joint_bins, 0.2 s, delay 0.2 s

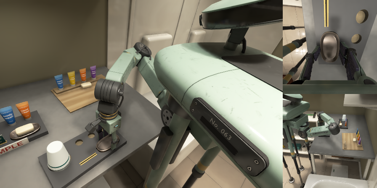R joints -1 106 -70 142 -65 89 33, 288 266 880, 0 -1 -100, 92 38 0, 56. Torso joints 589. Base. Camera -92 371 1408, 70 -41 -58, -40 -90 14

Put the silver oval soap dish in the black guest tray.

128 128 128 128 128 128 128 150 128 128 128 128
